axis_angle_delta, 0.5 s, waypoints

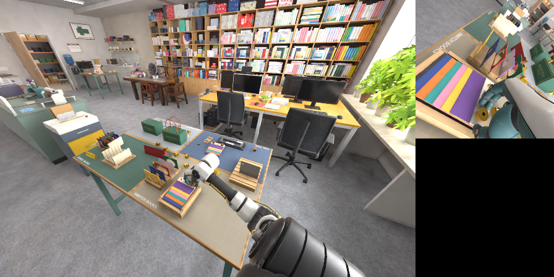R 480 -384 77, -1 -1 -100, 98 22 -1, 34, tips 15 22 125, 24 71 126, 6 71 125, -10 40 65, -22 40 58. Base. Head -46 32. Camera 54 -70 712, 59 -60 -54, -72 -70 0

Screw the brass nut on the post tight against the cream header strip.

position: 0.1 -0.1 0.0; rotation: 0.01 0.00 1.00 57.6; gripper: 3.4; thumb: 0.0 0.0 0.0; index: 0.0 0.0 0.0; little: 0.1 -0.1 0.2
base: 0.0 0.0 0.0
head: 0.2 0.0
